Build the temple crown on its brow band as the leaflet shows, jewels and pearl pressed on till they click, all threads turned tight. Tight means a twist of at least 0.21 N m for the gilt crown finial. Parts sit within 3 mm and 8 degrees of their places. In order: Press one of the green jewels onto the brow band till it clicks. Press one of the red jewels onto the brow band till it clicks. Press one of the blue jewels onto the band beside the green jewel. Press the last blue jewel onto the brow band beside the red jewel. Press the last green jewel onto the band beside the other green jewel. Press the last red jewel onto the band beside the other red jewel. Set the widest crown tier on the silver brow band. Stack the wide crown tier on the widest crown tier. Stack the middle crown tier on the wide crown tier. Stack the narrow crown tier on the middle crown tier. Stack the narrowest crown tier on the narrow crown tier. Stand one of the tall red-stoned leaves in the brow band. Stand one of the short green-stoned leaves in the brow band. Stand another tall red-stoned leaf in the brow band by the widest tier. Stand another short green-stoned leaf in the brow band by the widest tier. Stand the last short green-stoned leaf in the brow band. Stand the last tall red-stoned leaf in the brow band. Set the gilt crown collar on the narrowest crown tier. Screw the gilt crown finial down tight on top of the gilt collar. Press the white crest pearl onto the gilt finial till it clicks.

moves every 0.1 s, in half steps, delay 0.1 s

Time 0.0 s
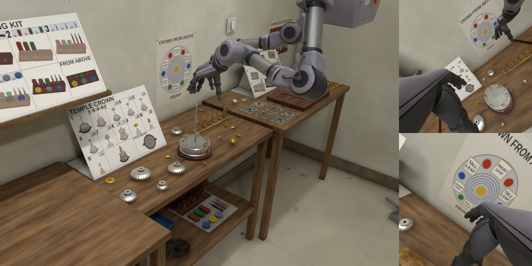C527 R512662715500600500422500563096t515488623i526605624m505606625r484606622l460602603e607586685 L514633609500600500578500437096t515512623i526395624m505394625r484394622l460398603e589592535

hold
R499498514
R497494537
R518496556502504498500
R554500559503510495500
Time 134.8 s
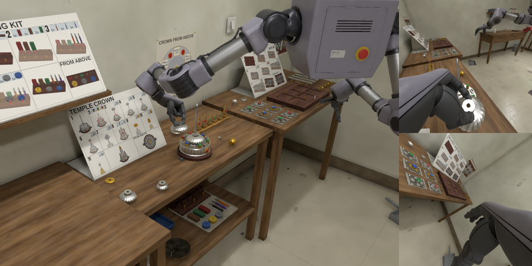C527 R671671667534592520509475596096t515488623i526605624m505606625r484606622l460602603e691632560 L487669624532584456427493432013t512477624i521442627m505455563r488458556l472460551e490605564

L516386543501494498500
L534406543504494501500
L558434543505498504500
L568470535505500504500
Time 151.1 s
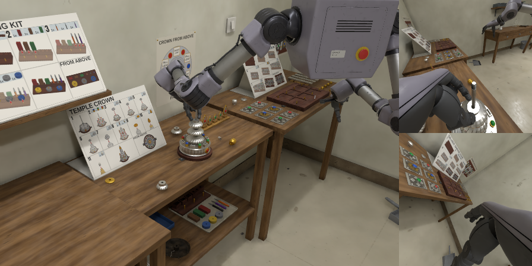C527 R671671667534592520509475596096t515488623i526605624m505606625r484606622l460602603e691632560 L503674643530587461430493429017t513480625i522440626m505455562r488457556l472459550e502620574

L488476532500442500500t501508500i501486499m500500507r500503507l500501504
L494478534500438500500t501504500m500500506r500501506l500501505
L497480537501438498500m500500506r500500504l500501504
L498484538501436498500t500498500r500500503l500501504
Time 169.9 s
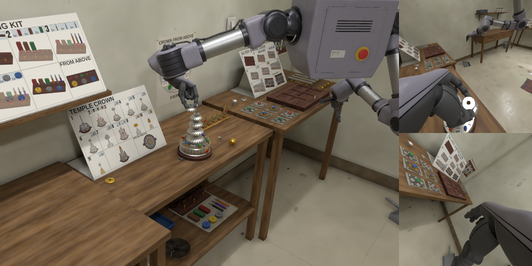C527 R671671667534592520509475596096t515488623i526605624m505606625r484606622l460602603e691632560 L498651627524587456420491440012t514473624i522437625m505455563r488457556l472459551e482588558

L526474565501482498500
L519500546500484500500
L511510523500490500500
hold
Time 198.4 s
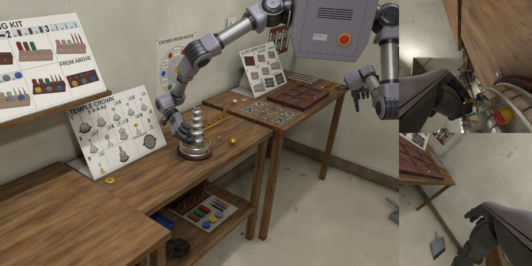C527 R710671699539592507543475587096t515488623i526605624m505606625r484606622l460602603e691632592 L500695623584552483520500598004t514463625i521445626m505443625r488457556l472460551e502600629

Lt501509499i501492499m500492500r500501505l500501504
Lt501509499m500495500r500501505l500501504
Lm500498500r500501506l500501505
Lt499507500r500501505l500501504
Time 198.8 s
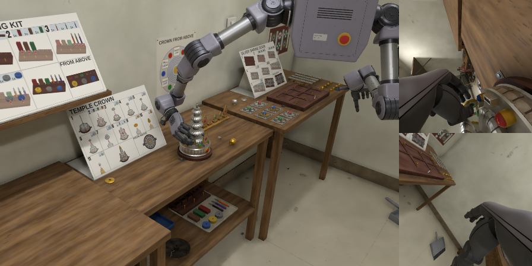C527 R709671699539592507543475587096t515488623i526605624m505606625r484606622l460602603e691632592 L500694623584552483520501598016t516468623i522437625m505436625r488458561l473461555e502600629

Lr500501504l500501504
L503500503t498507501
L499498502t498507502
L483488504500502500500t497507502
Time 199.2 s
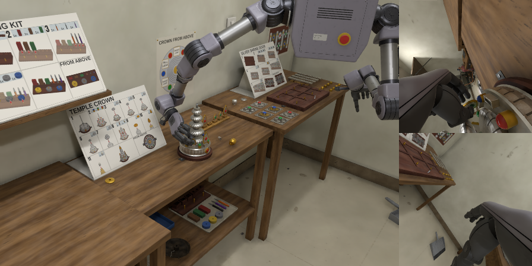C527 R709671699539592507543475587096t515488623i526605624m505606625r484606622l460602603e691632592 L500694623584552483519501598017t517469623i522436625m505436625r489460565l473462559e502599629

L467476509500506500500t497507502
L463468514499528502500t497505501
L470466517501550503500t499500500
L478474530505560498500t500495499
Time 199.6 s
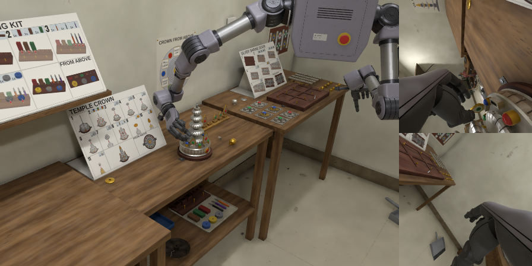C527 R709671699539592507543475587096t515488623i526605624m505606625r484606622l460602603e691632592 L494689624580553472532501595024t514476625i522436625m505436625r489460565l473462559e500596631

L477484549508560495500t501495499
L475496578511556493500t501496500
L477508602516552491500
L503520606518552492500
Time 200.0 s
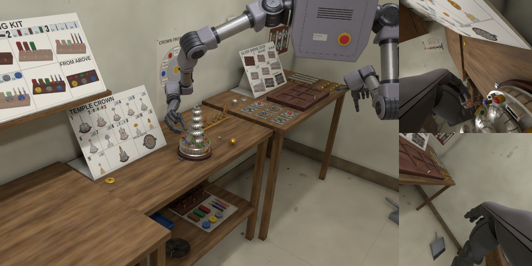C527 R709671699539592507543475587096t515488623i526605624m505606625r484606622l460602603e691632592 L488687636564553445568493573019t515471624i522436625m505436625r489460565l473462559e498592634

L534526596520556492500
L560530586523556496500
L567528583526554499500
L561528587527554502500
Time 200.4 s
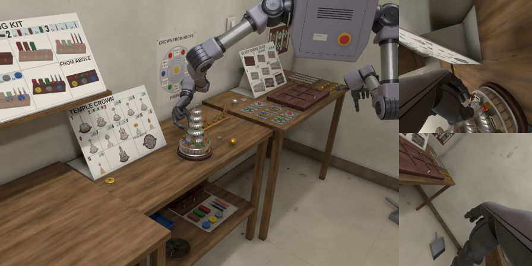C527 R710671699539592507543475587096t515488623i526605624m505606625r484606622l460602603e691632592 L494692655541560432590481538018t515470625i522436625m505436625r489460566l473462559e505605633

L557526592526554505500
L566518597521556508500
L578504595516554508500
L585488587511548511500
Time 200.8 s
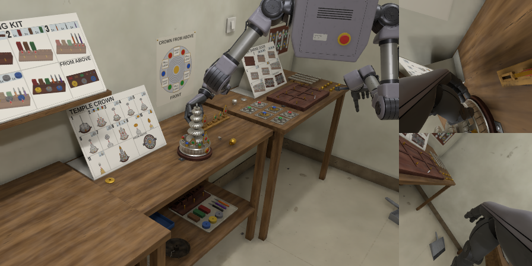C527 R710671699539592507543475587096t515488623i526605624m505606625r484606622l460602603e691632592 L506696675511572432598481497018t515470625i522436625m505436625r489460566l473462559e524624630

L588476584508542512500
L582480588503534516500
L571494597494526521500
L561512606485524522500
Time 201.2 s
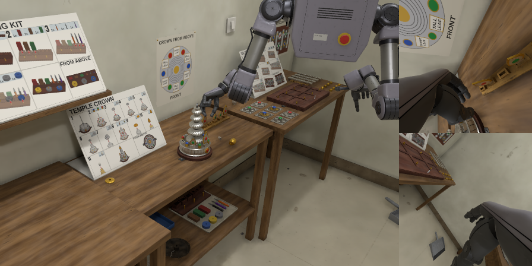C527 R709671699539592507543475587096t515488623i526605624m505606625r484606622l460602603e690632592 L521692694485575435595492469018t515470625i522436625m505436625r489460566l473462559e549639635

L553522610481524523500
L554520612480528520500
L558508607482530515500
L565496601485530511500
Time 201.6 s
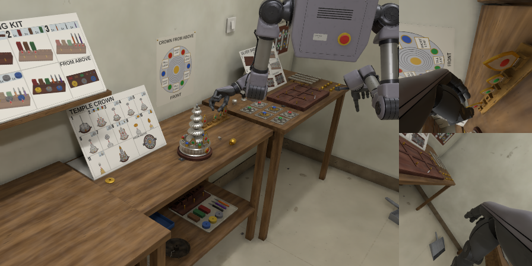C527 R710671699539592507543475587096t515488623i526605624m505606625r484606622l460602603e690632592 L532694717462562431588501453018t515470625i522436625m505436625r489460566l473462559e570644657

L566488593490530509500
L554490572493526506500
L542498552496520505500
L524502528
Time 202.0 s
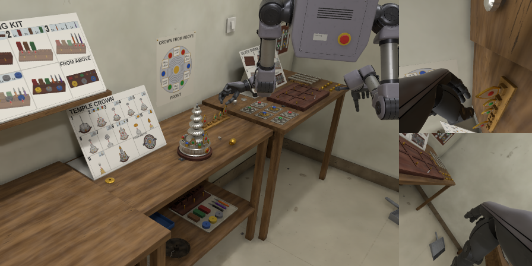C527 R710671699539592507543475587096t515488623i526605624m505606625r484606622l460602603e691632592 L543692735445554436577502436018t515470625i522436625m505436625r489460566l473462559e582641672

L509502510500504500500
hold
hold
hold
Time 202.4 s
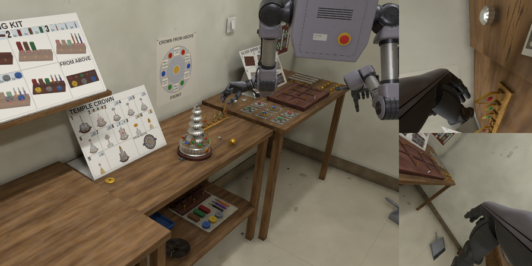C527 R710671699539592507543475587096t515488623i526605624m505606625r484606622l460602603e691632592 L545692737443553438575503434018t515470625i522436625m505436625r489460566l473462559e585640675

hold
L501514498
L503526499
L502530501500498500500
L502528501
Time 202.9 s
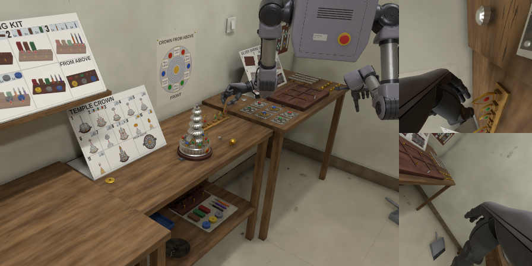C527 R710671699539592507543475587096t515488623i526605624m505606625r484606622l460602603e691632592 L545695737443553437575503434018t515470625i522436625m505436625r489460566l473462559e585640676

L500524500
L500520500500500500500
L500514500
L500510500
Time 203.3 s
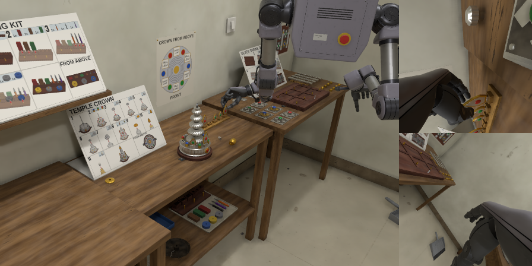C527 R710671699539592507543475587096t515488623i526605624m505606625r484606622l460602603e691632592 L546700737443553437575503434018t515470625i522436625m505436625r489460566l473462559e585639679

hold
L500502500
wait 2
Lt500498500i500501500m500502500
Lt500494500i500504500m500505500
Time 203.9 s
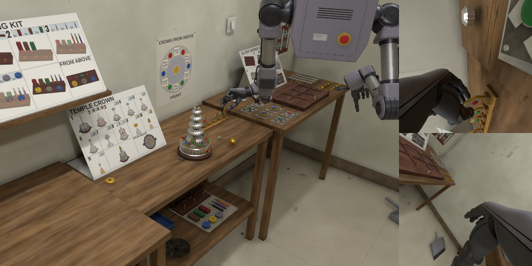C527 R710671699539592507543475587096t515488623i526605624m505606625r484606622l460602603e691632592 L546701737443553437575503434018t515470625i522436625m505436625r489460566l473462559e585639680

Lm500505500
Lt500494500i500504500m500505500
Lt500494500i500505500m500505500
Lt500495500m500505500
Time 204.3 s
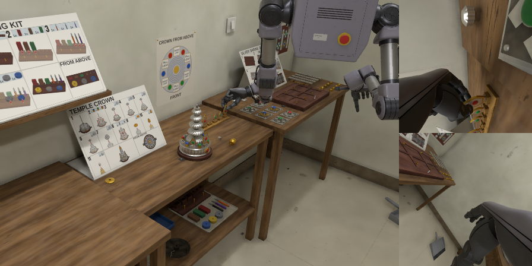C527 R710671699539592507543475587096t515488623i526605624m505606625r484606622l460602603e691632592 L546701737443553437575503434007t515463625i522441625m505442625r489460566l473462559e585639680

Lt500494500i500505500m500505500
Lt500498499i500505500m500501499
Li500505500m500500499
Lt501493498i500502499m500504498
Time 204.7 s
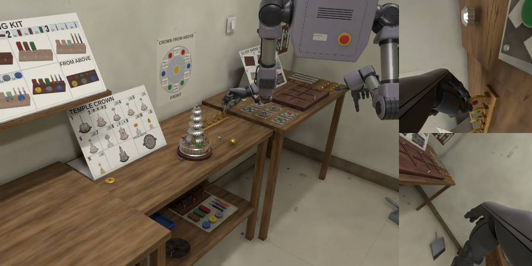C527 R710671699539592507543475587096t515488623i526605624m505606625r484606622l460602603e691632592 L546701737443553437575503434001t515461625i521445626m505445626r489460566l473462559e585639680

Lt501488496i500502498m500506498r500500498l500500498
Lt502486496i500503498m500506498r500500497
L500496500t501487496i500505498l500500497
L500476500t501488496m500506497r500500497
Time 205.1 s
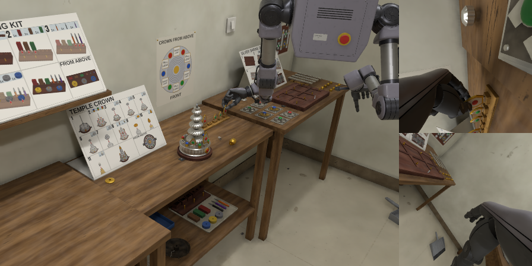C527 R710671699539592507543475587096t515488623i526605624m505606625r484606622l460602603e691632592 L546701737443553437575503434000t515460625i521444625m505445626r489460563l473462557e585639680

L494458500501498498500t501489496r500500497l500500498
L459460495507490492500
L422470486516482487500r500499497l500500498
L402486465515476484500
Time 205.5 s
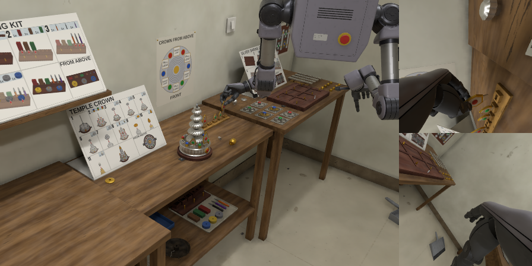C527 R710671699539592507543475587096t515488623i526605624m505606625r484606622l460602603e691632592 L541694736448558437578502438000t515459625i521444625m505446625r489460560l473462555e582640676

L402496442510476485500r500499497l500499498
L412500420503478486500
L424500407499480487500r500499498l500499498
L427498404497478486500
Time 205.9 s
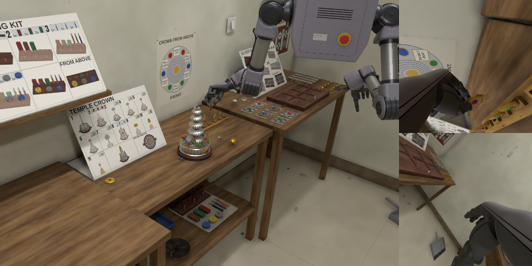C527 R709671699539592507543476587096t515488623i526605624m505606625r484606622l460602603e691632592 L522694723466566433588496452000t515459625i521444625m505446625r488458557l473461553e566642666

L424496407499476487500
L423494409500474487500r500499499l500499499
L425492404502470490500
L436492397501472492500
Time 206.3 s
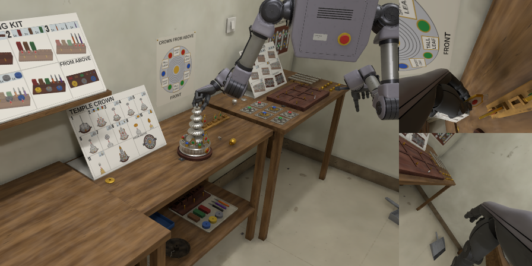C527 R710671699539592507543476587096t515488623i526605624m505606625r484606622l460602603e691632592 L507693703485569429594487468000t515459625i521444625m505446625r488457556l472460551e546639651

L449492391500474494500
L459490388500476496500
L458484390496474499500
L455474391491470501500
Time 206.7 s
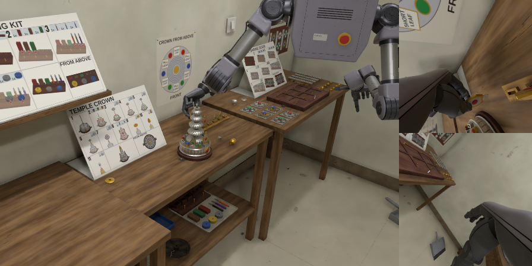C527 R710671699539592507543476587096t515488623i526605624m505606625r484606622l460602603e691632592 L497691680501569428598483485000t515459625i521444625m505446625r488457555l472460551e525627635

L454464395486466503500
L458460397480464508500
L464462397477462511500
L482478395479466509500
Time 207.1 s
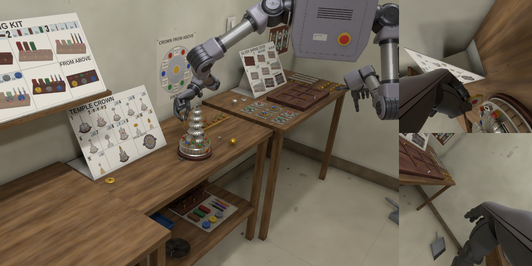C527 R709671699539592507543476587096t515488623i526605624m505606625r484606622l460602603e691632592 L489684657516561423599487511000t515459625i521444625m505446625r488457555l472460551e506605629

L494496395483472506500
L503512412488480504500
L507520436493486502500
L504514465496492500500
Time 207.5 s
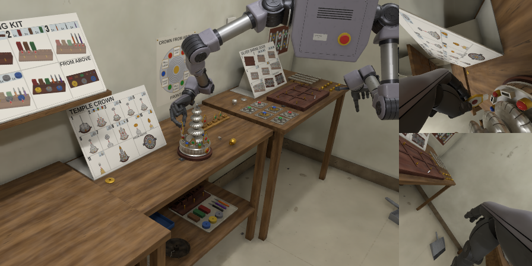C527 R709671699539592507543475587096t515488623i526605624m505606625r484606622l460602603e691632592 L488683637528554421595494529000t515459625i521444625m505446625r488457555l472460551e500594627

hold
Li499507497m500505498
hold
L500500500500502500500
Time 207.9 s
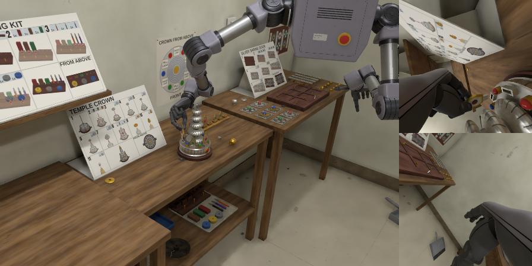C527 R709671699539592507543475587096t515488623i526605624m505606625r484606622l460602603e691632592 L489684635530553421595494532000t515460625i521445625m505446625r488457555l472460551e502595625

L500504500500508494500
L502506501502514490500
L503506499501512492500
L503506499
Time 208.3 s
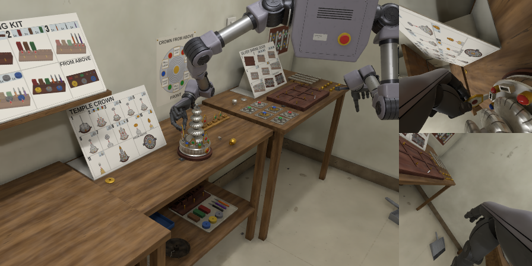C527 R710671699539592507543475587096t515488623i526605624m505606625r484606622l460602603e691632592 L489685634527552419596490525000t515460625i521445625m505446626r488457555l472460551e502596624

L500508500
L500510500
L500510500499500502500
L502510501499500504500
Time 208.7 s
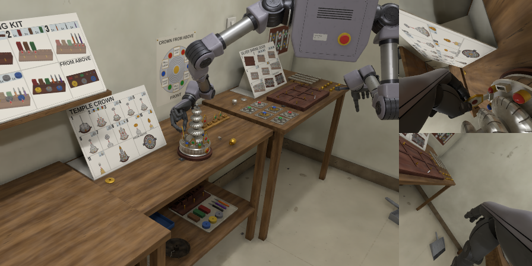C527 R709671699539592507543475587096t515488623i526605624m505606625r484606622l460602603e691632592 L489687634526552419596489524000t515460625i521445625m505446626r488457555l472460551e504598622

L503510503498500506500
L506510502497500507500
L506510502497500507500
L504508500498500506500
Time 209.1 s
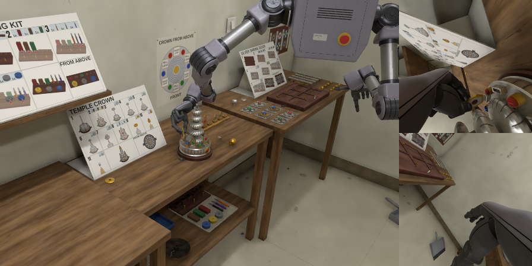C527 R710671699539592507543475587096t515488623i526605624m505606625r484606622l460602603e691632592 L490689635524551418597494525000t515460625i521445625m505446626r488457555l472460551e509604621

L500506500
L500502500
hold
L500500500
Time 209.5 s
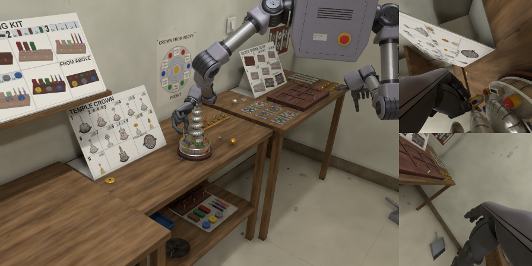C527 R709671699539592507543475587096t515488623i526605624m505606625r484606622l460602603e691632592 L490690635524551417597495525000t515460625i521445625m505446626r488457555l472460551e511608620

Lt501492497i500505498m500504498
Lt500497499i500502499m500501499
Lt500501500i500499500m500499500
hold
Lt500501500i500499500m500499500
Li500499500m500499500
Lt500503500i500497500m500497500
Lt500507500i501494500m500494500r500501503l500501502
Lt500508500i501493500m500493500r500503506l500501504
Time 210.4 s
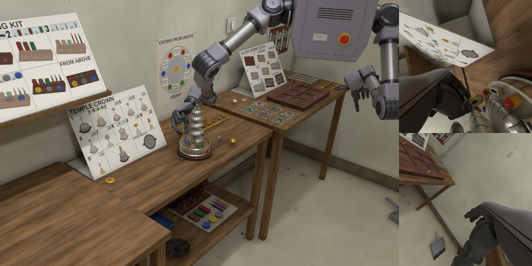C527 R710671699539592507543475587096t515488623i526605624m505606625r484606622l460602603e691632592 L490690635523551417597496525004t515462625i521442625m505443626r488457555l472460551e511608620

Lr500502507l500501504
Li500499501r500502506l500501505
Lr500501505l500501504
Lt501503500i500501500l500501504
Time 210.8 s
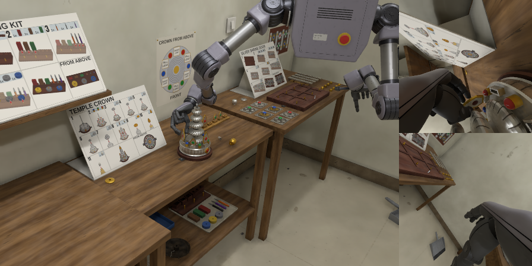C527 R709671699539592507543475587096t515488623i526605624m505606625r484606622l460602603e691632592 L490690635523551417597496525017t514468624i522436625m505437626r489459562l473461556e511608620

L498500499r500500502
L495500502
L492496521502502501500t501503500
L492494544504506500500
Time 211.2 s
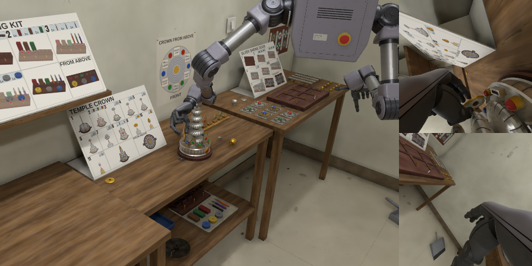C527 R709671699539592507543475587096t515488623i526605624m505606625r484606622l460602603e691632592 L489690635524551417597495525018t515470624i522437625m505436626r489460566l473462560e511607621

L503504572515522495500
L518516588524538492500t500499500
L538516598522542493500
L550508606517542500500
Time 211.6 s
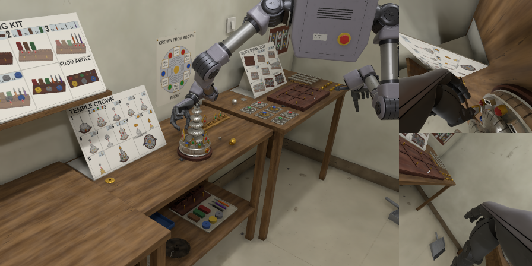C527 R709671699539592507543475587096t515488623i526605624m505606625r484606622l460602603e691632592 L489691648513559420599491510019t516471624i522437625m505436626r489460566l473462560e512611623

L557502611511540504500
L560500608506536507500
L563498607500532511500
L564494607495528513500
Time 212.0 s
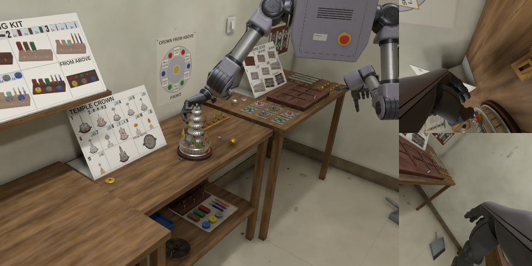C527 R710671699539592507543475587096t515488623i526605624m505606625r484606622l460602603e691632592 L499692671491565425598492481018t516470624i522437625m505436626r489460566l473462560e529627626

L562490609493524512500
L556490606494522511500
L560502603493526508500
L567514600493530506500
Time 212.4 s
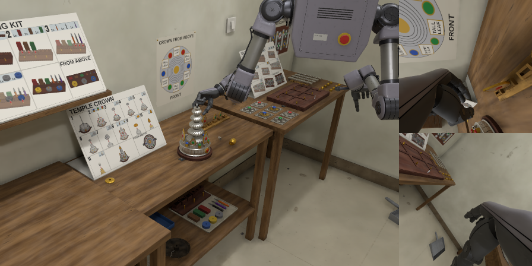C527 R709671699539592507543475587096t515488623i526605624m505606625r484606622l460602603e691632592 L511690694472561426593499464018t516470624i522437625m505436626r489460566l473462560e550640642

L575522590493536508500
L576526577495538509500
L566528559497532507500
L545526540498524506500
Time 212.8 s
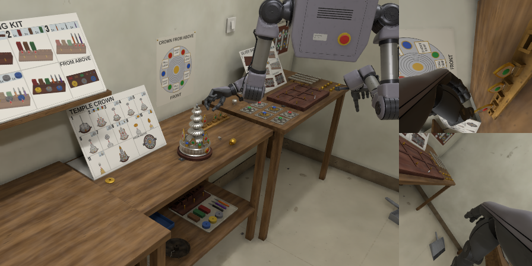C527 R710671699539592507543475587096t515488623i526605624m505606625r484606622l460602603e691632592 L525693713451555432582502442018t516470624i522437625m505436626r489460566l473462560e569644654

L522518521
L508508507
hold
hold
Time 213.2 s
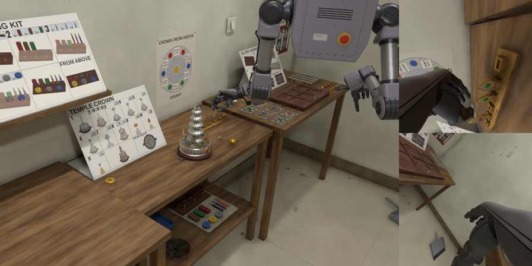C527 R710671699539592507543475587096t515488623i526605624m505606625r484606622l460602603e691632592 L531697719443552437575503434018t516470624i522437625m505436626r489460566l473462560e575644658

hold
hold
L498500499
hold
L499500497
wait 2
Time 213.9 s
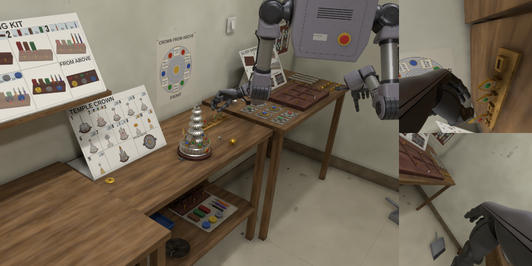C527 R710671699539592507543475587096t515488623i526605624m505606625r484606622l460602603e691632592 L531697719443553437575503434018t516470624i522437625m505436626r489460566l473462560e574644657

hold
L500514500
L500526500
L499530502
L499528502
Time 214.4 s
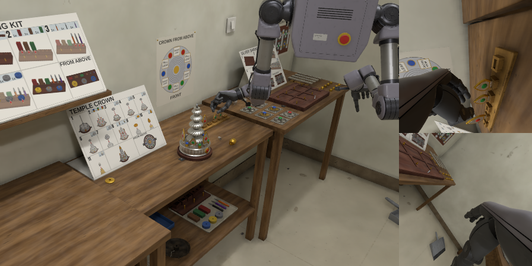C527 R710671699539592507543475587096t515488623i526605624m505606625r484606622l460602603e691632592 L531700719443553437575503434018t516470624i522437625m505436626r489460566l473462560e574644658

L500524500
L500520500
L500514500
L500510500
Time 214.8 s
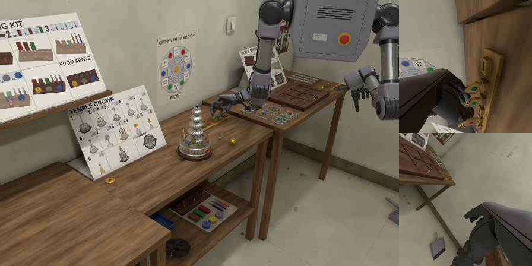C527 R710671699539592507543475587096t515488623i526605624m505606625r484606622l460602603e691632592 L531705719443553437575503434018t516470624i522437625m505436626r489460566l473462560e575644661

hold
hold
hold
Lt499497500i500503500m500504500
Lt499496500i500505500m500506500
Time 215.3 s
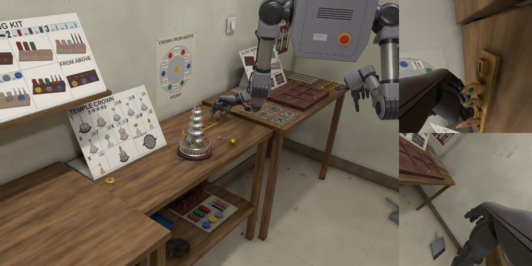C527 R710671699539592507543475587096t515488623i526605624m505606625r484606622l460602603e691632592 L531706719443553437575503434018t516470624i522437625m505436626r489460566l473462560e575644661

hold
Lt500496500i500505500m500506500
Lt500496500i500505500m500506500
Lt500496500i500505500m500506500
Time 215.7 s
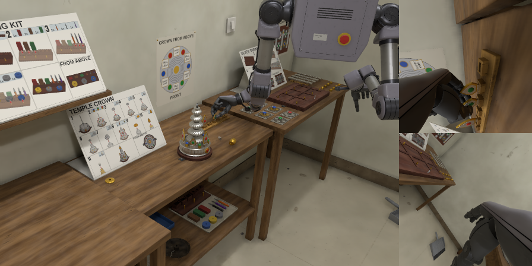C527 R710671699539592507543475587096t515488623i526605624m505606625r484606622l460602603e691632592 L531706719443553437575503434007t515465624i521442626m505444626r489460566l473462560e575644661

Lt500496500i499506500m500505499
Lt500499500i500503500m500502499
Lt501496498i500502498m500502498l500500499
Lt501491497i500503498m500504498r500500497l500500497
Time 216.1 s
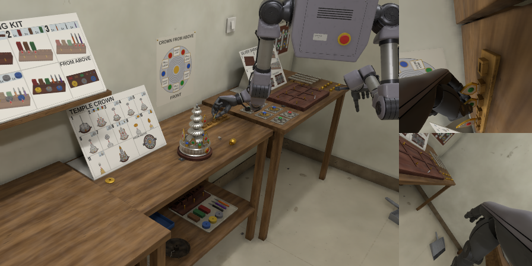C527 R710671699539592507543475587096t515488623i526605624m505606625r484606622l460602603e691632592 L531706719443553437575503434001t515464625i521447626m505448626r489460566l473462560e575644661

L500488500t501489496i500503498m500504498
L500464500i500504499r500500497
L491436495t501491497m500505497r500500497l500500498
L474414484i500505498l500500498
